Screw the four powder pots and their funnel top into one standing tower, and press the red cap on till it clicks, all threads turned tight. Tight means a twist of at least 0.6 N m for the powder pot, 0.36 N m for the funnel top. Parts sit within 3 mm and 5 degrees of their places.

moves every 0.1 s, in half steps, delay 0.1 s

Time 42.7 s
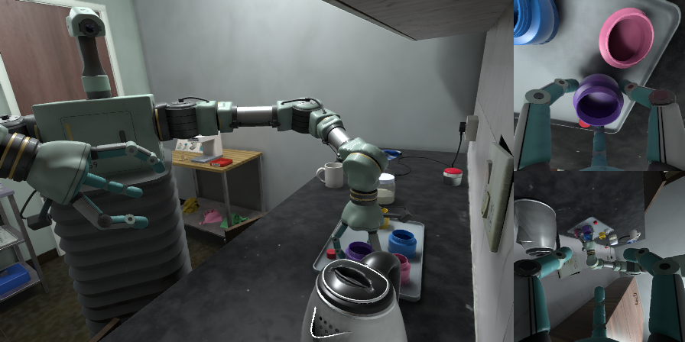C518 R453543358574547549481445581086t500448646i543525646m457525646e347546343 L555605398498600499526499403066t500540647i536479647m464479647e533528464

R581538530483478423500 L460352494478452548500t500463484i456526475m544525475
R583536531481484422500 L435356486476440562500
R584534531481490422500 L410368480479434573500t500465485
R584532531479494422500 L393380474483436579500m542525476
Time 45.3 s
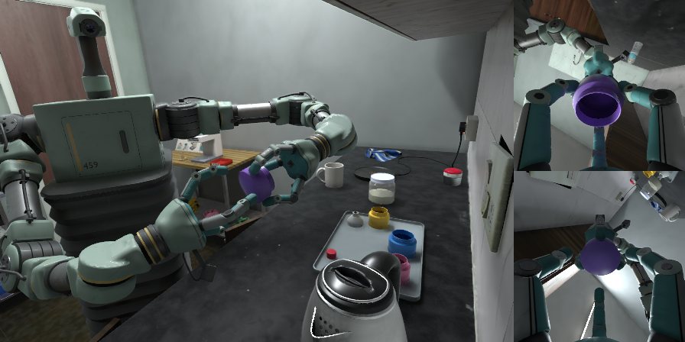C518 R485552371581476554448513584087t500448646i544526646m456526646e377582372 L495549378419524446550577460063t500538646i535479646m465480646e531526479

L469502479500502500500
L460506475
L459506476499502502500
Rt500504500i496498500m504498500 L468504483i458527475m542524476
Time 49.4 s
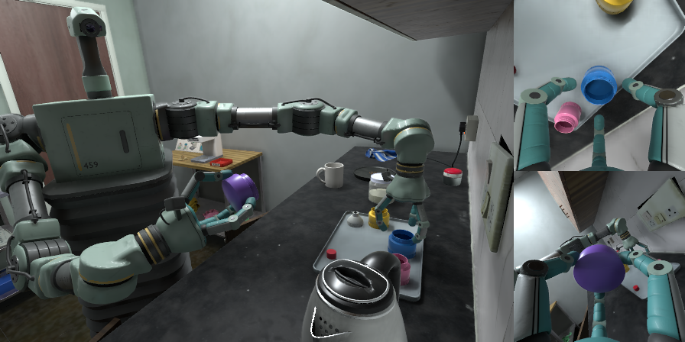C518 R486552371581476554540589480063t500460646i534520646m466520646e379583375 L587601411500600500578500563077t500546646i540477646m460477646e533530456

L497544503t500496500i496502500m503502500
L497522503t500495500m504503500
L495506503500498500500i496502500
L494496500500496500500t500495500i496502500m504503500
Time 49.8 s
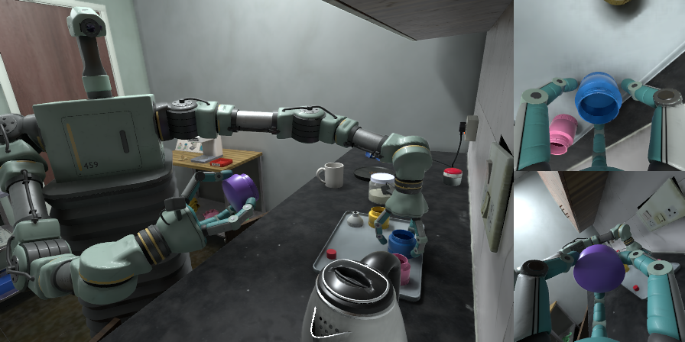C518 R486552371581476554540590480063t500460646i534520646m466520646e379583375 L587611411500600500578500563072t500544646i538478646m462478646e532534453

Rm540473475 Lt500496500i496502500m504502500
L495496503500496500500t500496500i496502500m504502500
L495492503t500496500i496502500m504502500
L497472503t500499500i499501500m501500500
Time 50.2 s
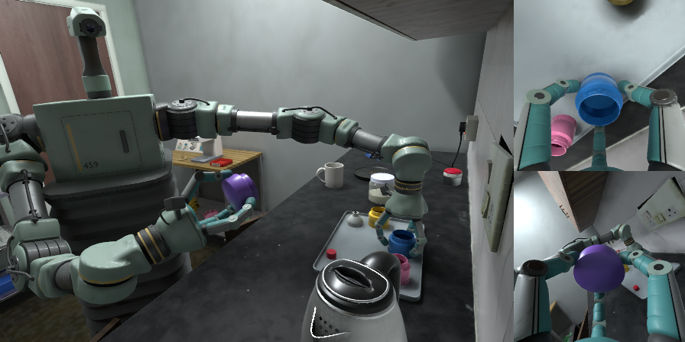C518 R486552371581476554540589480063t500460646i534520646m465520646e379583375 L587611411500600500577500564063t500539646i535480647m466480646e532534453

L496442501499498502500t500487497i482510495m517510495
L487396500492494512500t500474490i467519484m533519484
L472360495484486524500t500465484i457525474m542524474
L440350489477480539500t500467485i458523474
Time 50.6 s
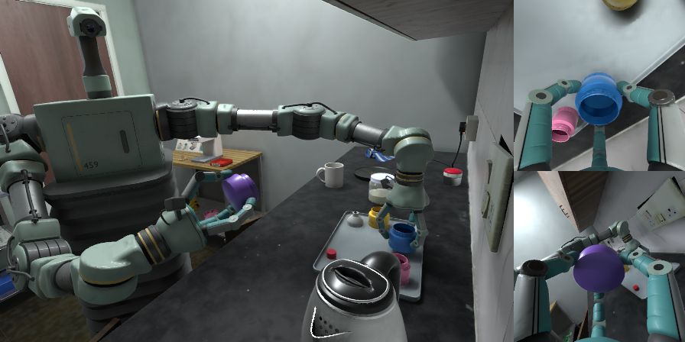C518 R486552371581476554540590480063t500460646i533520646m465519646e379583375 L586600410496600498575504566058t500535646i533482646m467483646e533528456

L407362476474476548500t500470486i457522474m543521474
L376384469472476556500t500472488i455520474m545520474
L359402461473476559500
L349414460474478561500i455519474m545519474
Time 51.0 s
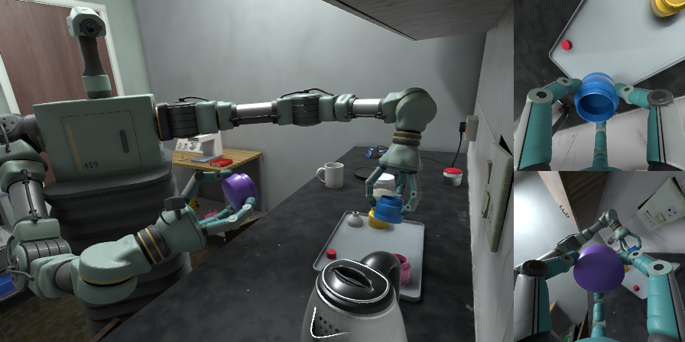C518 R486552371581476554540589480063t500460646i533520646m465519646e379583375 L573578406474595482562531572056t500532644i535484646m466484646e533524462

L345420459478478562500
L345422459479480565500
L343422458481480565500i455518475m545518475
L344424456481482567500
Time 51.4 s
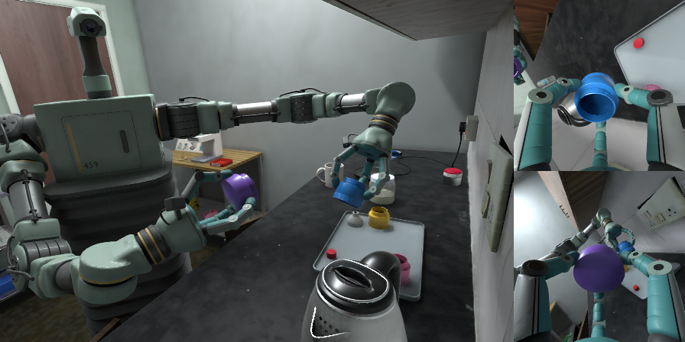C518 R486552371581476554540589480063t500460646i533520646m465519646e379583375 L546563398446576464535559572056t500532644i534483646m466484646e532524474

L342426456482484568500
Ri460474477 L344438450482486568500t500474489i454518475m546518475
L349452447486490565500
L375478450490492549500
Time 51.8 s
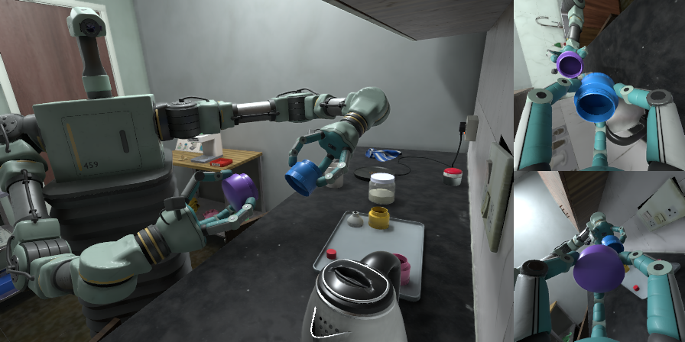C518 R486552371581476554540589480063t500460646i534520646m465519646e379583375 L515549389424541450498575566056t500531644i534483646m466483646e531524483

L409496456494496532500t500476490i454518474m546517474
L450506471
hold
hold
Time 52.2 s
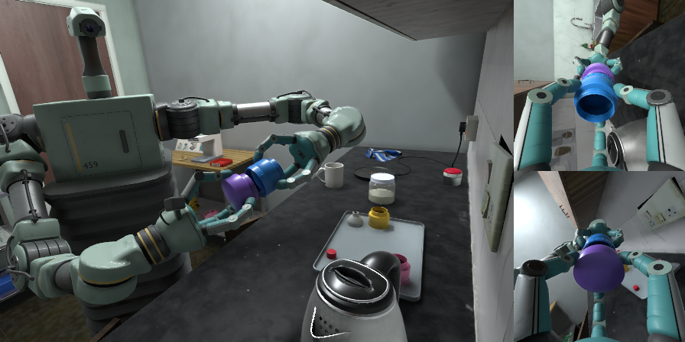C518 R486552371581476554540589480063t500460646i534520646m465519646e379583375 L501547382419525447482576563056t500531644i534482646m466483646e531525481

L495498503
Lt500477491i453517474m547517474
L495498503500498500500
L493500502497498503500
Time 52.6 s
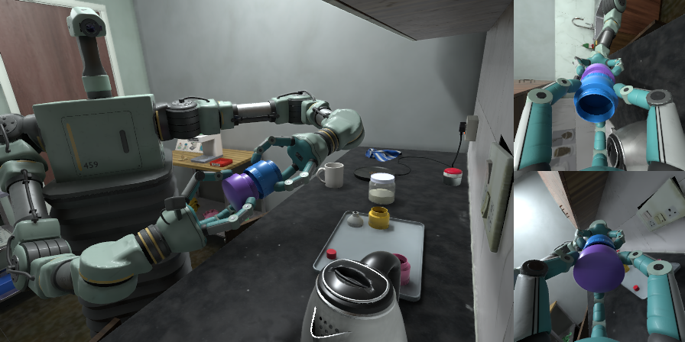C518 R486552371581476554540589480063t500460646i534520646m465519646e379583375 L500548381419525447482576563056t500531644i534482646m466483646e531525481

L491504503496496507500
L491504503t500478492i453516474m547516474
L491502501
L490498499
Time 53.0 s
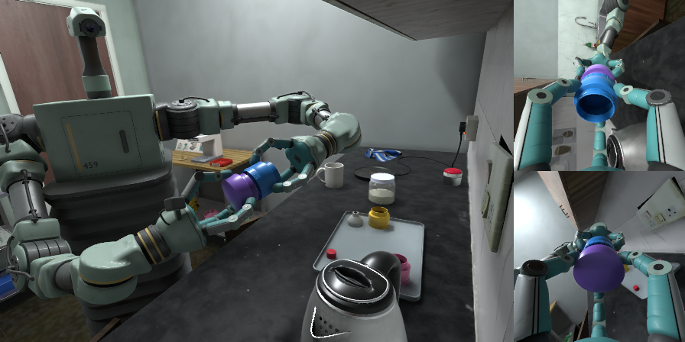C518 R486552371581476554540590480063t500460646i534520646m465519646e379583375 L500548381419521445478576561056t500531645i534482646m466483646e531525482

L485500495
L485500493t500479491m548515473
hold
L492498498t500480492
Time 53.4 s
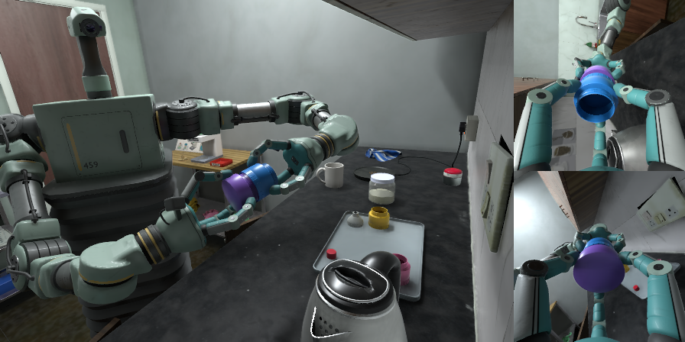C518 R486552371581476554540589480063t500460646i534520646m465519646e379583375 L498549381419521445478576561056t500531645i534482646m466482646e531526482

L492498499
Ri461473477 L492498499
R495496503503500503500 L492498499495500496500t500481492i452515473m548515473
R497496503524494516500 L494498498474508483500
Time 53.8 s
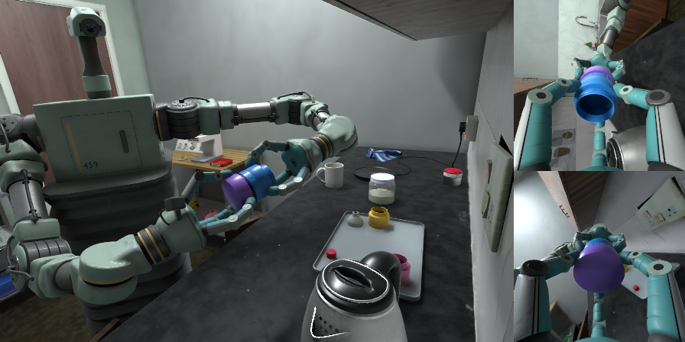C518 R486552371581476554540590480063t500460646i534520646m466519646e379583375 L497549380419521445478576561056t500531645i534482646m466482646e531526481

R497498503550484533500 L495498496448516466500
R499498504580474551500 L497498495418526447500t500482493
R499498504601468566500 L497498495399532434500
R499498504613464574500 L497498495387536426500
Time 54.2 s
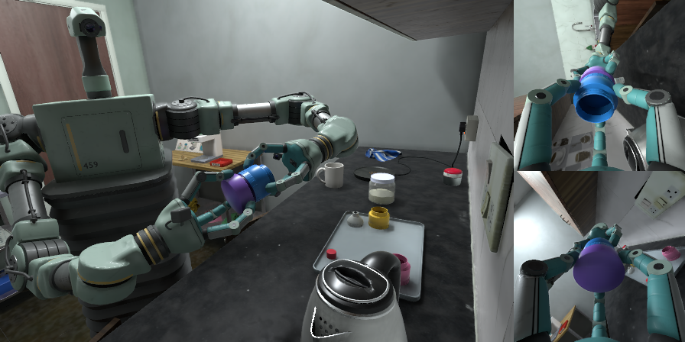C518 R485552371581476554525597506063t500460646i535519646m466520646e379583374 L497549379419521446496591540056t500531645i534481646m466482646e531526480

R499496504617464575500i460475477m539473476 L496496494383538425500t500483494i452515473m549514473
R499496504619464576500e504496499 L496494494382538422500
R497496503617464575500 L494492494384538423500
R497496503612464571500 L493492496391536427500
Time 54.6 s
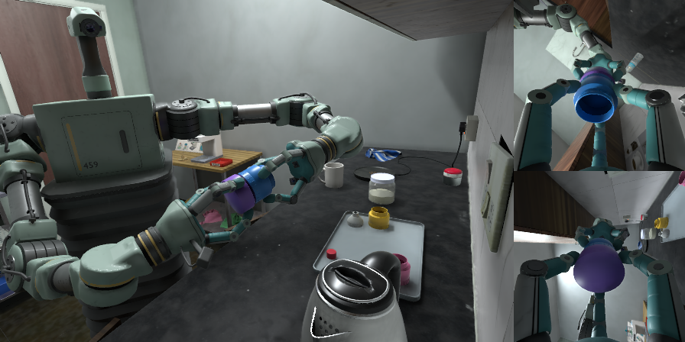C518 R485552371580474554477570568063t500460646i534519646m466520646e378583373 L498549378417522449541587471056t500530645i534481646m466482646e532527477

R499496504603466566500 L492492498399534434500t500484495m550513473
R499496504589470558500 L492492499412530440500
R499496504578474550500 L492492499422528448500
R499494504568478545500e504496499 L492494499431524455500
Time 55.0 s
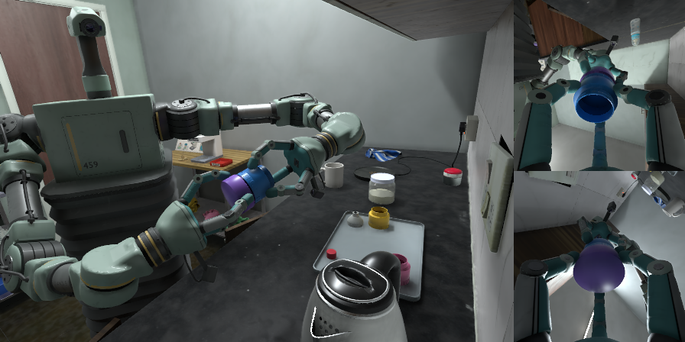C518 R485552371580473554445502583063t500460646i534519646m466520646e377583373 L497549377417525450556530423056t500531645i534481646m466482646e532527476

R499494502561480540500 L491494501438522459500t500485495i451514473
R499494502557482537500 L491494501441520462500
R499494504557482537500 L493494502443520461500
R499494504557482537500 L491496501443520461500
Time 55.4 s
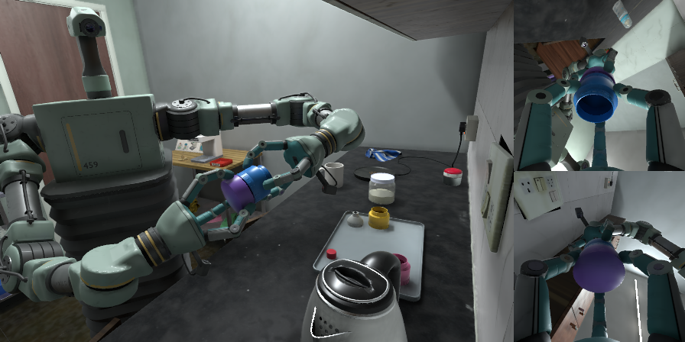C518 R485552371580473553441457568063t500460646i534519646m466520646e376583372 L497548377418528450547483413056t500531645i534481646m466482646e532527476

R499494504557482537500 L491496503443520461500
R499494502558482535500i459476477m539472476 L491496503443520463500
R499494504558482535500 L492496504443520463500
R499494502558482535500 L492496504443520463500
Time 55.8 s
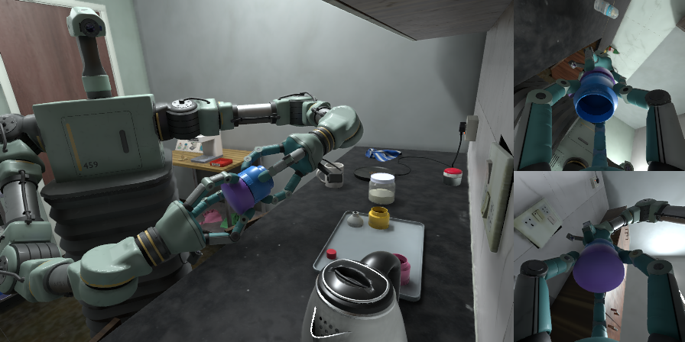C518 R485552371581473552450422537063t500460646i534519646m466519646e375583371 L497547377419529450526441424056t500531645i534481646m466482646e532526477

R499492502557482537500 L491498503443518461500
R497492501557482537500 L491498503443518461500
R497492503557482537500 L491498503443518461500
R499492504558482535500 L492498504443520461500
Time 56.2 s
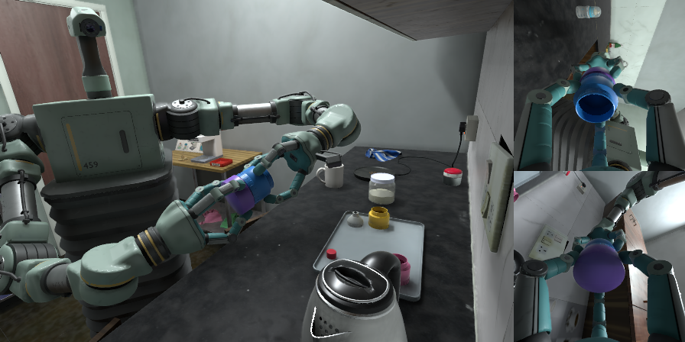C518 R485552371581474552466406506063t500460646i534519646m466519646e374582370 L496547378420530448505417444056t500531645i534481646m466482646e532526478

R499492502558482535500e503494497 L492500504443518461500
R499494502557482537500e503494497 L492500504443518461500
R497496503497502497500 L497496501503498503500i452521468m552509472
R497496503478508484500i456482477m534471477 Li453525467m554507472
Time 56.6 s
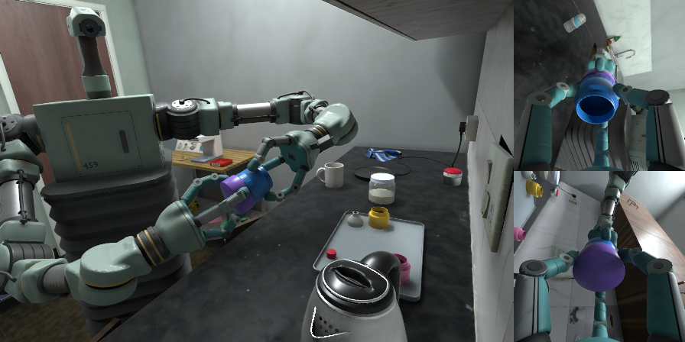C518 R485552371581474552490406468063t500458646i538514646m470521646e373581369 L496547378421530447479405478057t500530645i528474646m461487646e531526479

Li456525470
Li455517473
Ri462476478m540474476 L495496503501500498500m551512472
Li453516473
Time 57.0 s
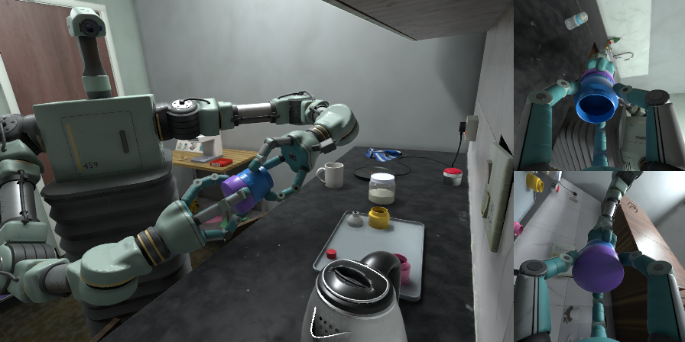C518 R485552371581473552480404481063t500459646i532520645m464517646e374582369 L496547378420530447489407465056t500530645i533480646m465482646e531526479

R497496501505498504500 L495496503495502496500
R497496501510496507500 L497498503490504493500m550513472
R497496501515494511500 L497498503485506489500m550513473
R497496501517494512500 L497498503483508488500
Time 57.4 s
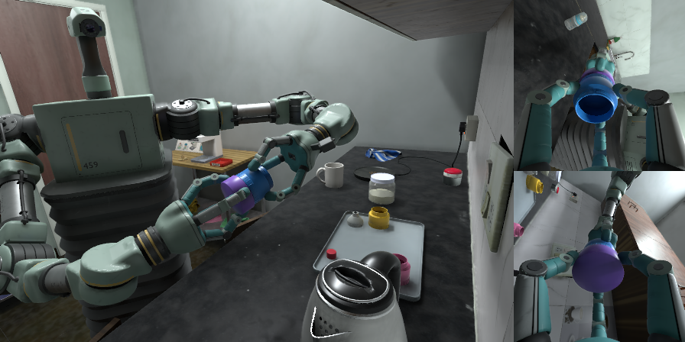C518 R485552371581474552482404479063t500459646i533518645m465518646e374581369 L496547378420530447487407467056t500530645i533479646m465482646e531526479

R497496501517494512500 L495496503481508488500
R496496501518494510500 L495496503481508488500i453522470m553509473
R496496501516494509500i458481478m536471477 L495496503483506488500i454525468m554508472
R497496501514496509500 L495498503488504490500i455526469
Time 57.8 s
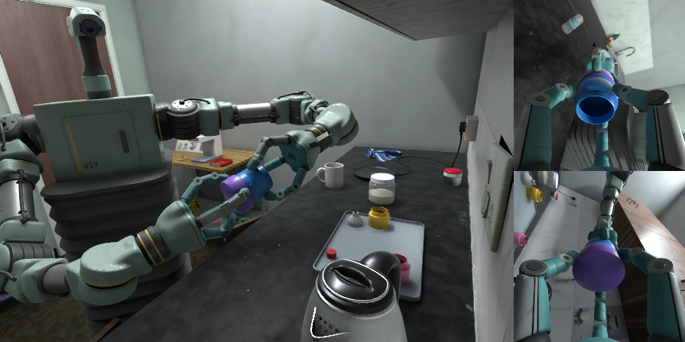C518 R485552371581474552489405470063t500459646i537515645m469520645e374581369 L496547378420530448480405477057t500530645i529474645m462486646e531526479

R497496501510496507500i455484478m533469477 L497498501490502493500t499485494i458526471
R497496501510498507500 L497498501492502493500t499485494i460527472m557503471
Ri454485478m532468477 L497498503490504493500t499485494i460529472m558502472
R497496503498500499500 L497496503502500501500t499484494i460530471
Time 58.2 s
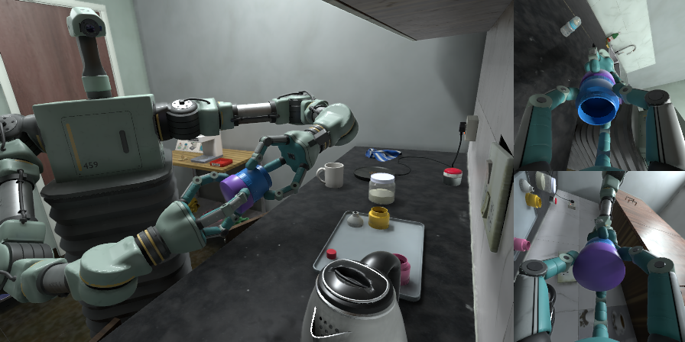C518 R485552371581474553493407465063t500459646i538515645m470521645e374580368 L496547378420530447477405482057t500530645i525473645m459490645e531526479

Ri454485478m532467477
L496496501t499483494i462529473
R497498501 Lt499482493i463527474
Lt499482493
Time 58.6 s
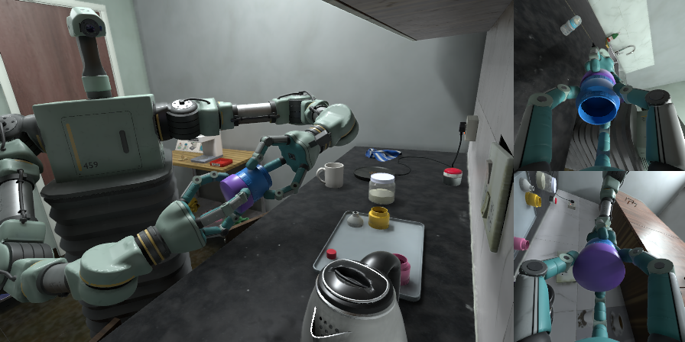C518 R485552372580474553491406467063t500459646i537517646m469520646e374580368 L496547378420530448478405479057t500531645i527476645m460489646e531526479

Ri455484478m533467476 Lt499490497i477517489m542508484
L497496503t500499500i497502500m504500500
L497496503499500497500t500502500i500499500m499500500
L499496504t500503500i502499500m498498500
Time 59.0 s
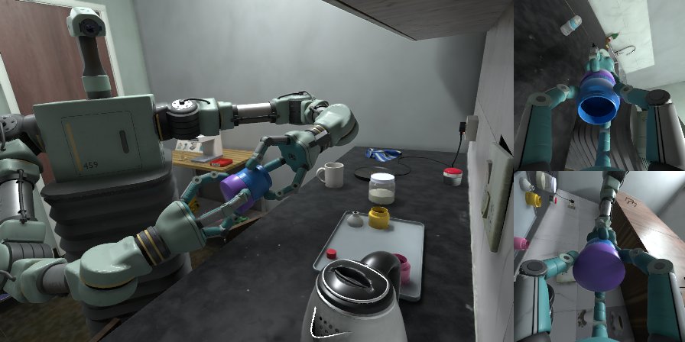C518 R485552372580474553491406467063t500459646i535518646m466518646e374580368 L496547378420530448478405479060t500532645i527473646m458490646e531526479

L499494504500500500500t500504500i503500500m498497500
Ri463479479m540471475 L501494504t500509500i506501500m495494500
Rt500537485i468476481m544474475 L510490509t500513501i511502501m496490501
Ri471474482m546476475 L527484521i512503501m500491501
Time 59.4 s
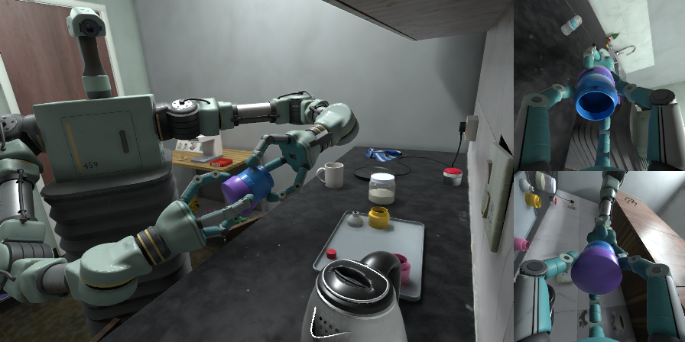C518 R485552372581474553492406466064t500459646i526523644m458513646e374580368 L496547379420530448478405479071t500539646i533469646m456486646e531526479

R497498503493502496500i471474482m546477475 L554482540513496500500t500502501i506506501m507495501
R497496503479508487500t500537485i471473482m546478475 L585490563537486501500i500506500
R497496503459514472500 L608506583566476502500i497505500
R497496503432522455500m547477474 L617528592585464502500t500499500i497503500
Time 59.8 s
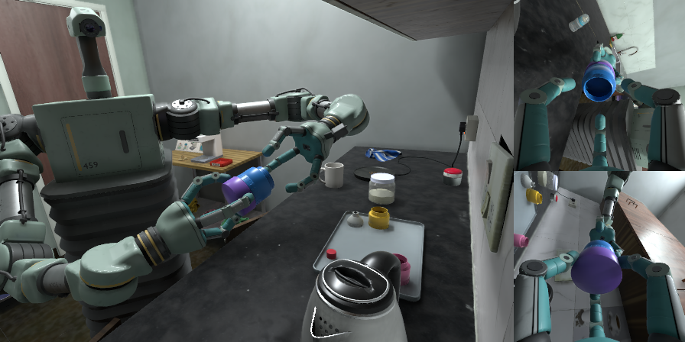C518 R485552372581474553487405473063t500459646i528521645m460514646e374580368 L507545386422536448480408466075t500544647i541476647m460478647e531524483

R497496501411528442500 L619546595592456502500m501500500
R497496501399532434500i469473480m546477475 L617556594592448500500
R497496501395532433500 L617558594590442500500
R497498501394532432500 L616560596587438496500
